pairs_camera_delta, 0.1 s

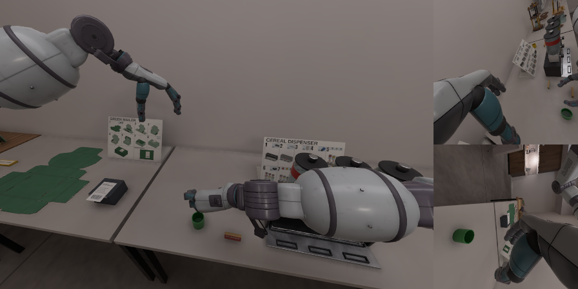R -37 188 547, -16 11 98, -98 11 -17, 74, tips 21 10 153, 30 105 154, 6 105 154. L -207 -116 533, -1 83 56, -82 31 -47, 110, tips 21 7 153, 30 -123 155, 6 -123 155. Base. Camera 685, 0 -83 -56

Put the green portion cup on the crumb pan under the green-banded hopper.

R: position x=-22 y=+42 z=+26 rotation rx=+5.2 ry=-4.1 rz=-1.0 thumb thumb_x=+0 thumb_y=+1 thumb_z=+0 index index_x=+0 index_y=-1 index_z=+0 middle middle_x=+0 middle_y=-1 middle_z=+0 | L: position x=+0 y=+0 z=+0 grip=+1 thumb thumb_x=+0 thumb_y=+1 thumb_z=+0 index index_x=+0 index_y=+0 index_z=+0 middle middle_x=+0 middle_y=+1 middle_z=+0 | base forward=+0 left=+0 turn_left=+0.0
